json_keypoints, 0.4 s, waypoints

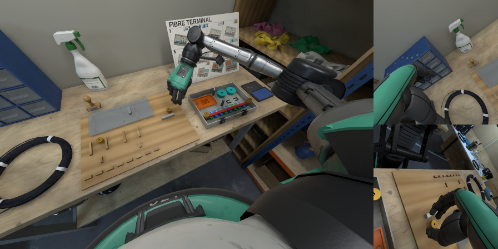R 477 -123 991, 9 10 -99, -70 71 1, 22, tips 15 28 125, 24 65 125, 6 65 126, -10 40 66, -22 39 59. L 361 378 1301, 0 -1 -100, -99 -16 0, 96, tips 15 12 123, 21 -106 124, 4 -106 125, -13 -107 122, -28 -104 102. Base. Head -18 52. Camera 95 -23 1364, 54 -19 -82, -30 -95 2
{"right": {"points": [465.8, -135.1, 1109.7, 491.3, -137.6, 990.6, 461.8, -107.9, 991.0], "thumb": [15.1, 28.1, 124.6], "index": [23.9, 65.0, 125.4], "middle": [6.0, 65.1, 125.6], "ring": [-9.5, 40.5, 65.6], "little": [-21.6, 39.1, 59.4]}, "left": {"points": [361.1, 378.8, 1421.3, 304.0, 368.5, 1301.3, 418.5, 387.6, 1301.3], "thumb": [15.1, 12.0, 123.1], "index": [21.1, -105.7, 124.2], "middle": [4.0, -106.2, 125.3], "ring": [-12.5, -106.9, 121.5], "little": [-28.1, -104.4, 102.2]}, "base": [0.0, 0.0, 0.000], "head": [-0.307, 0.906]}

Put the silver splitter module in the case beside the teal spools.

{"right": {"points": [464.0, -106.6, 1108.6, 489.2, -94.9, 990.0, 449.5, -81.7, 990.2], "thumb": [15.4, 28.2, 124.4], "index": [24.1, 64.9, 125.7], "ring": [-9.5, 40.5, 65.7], "little": [-21.0, 39.5, 59.2]}, "left": {"points": [361.0, 378.7, 1421.4, 304.0, 368.4, 1301.4, 418.4, 387.4, 1301.5]}, "base": [0.0, -0.1, 0.000]}
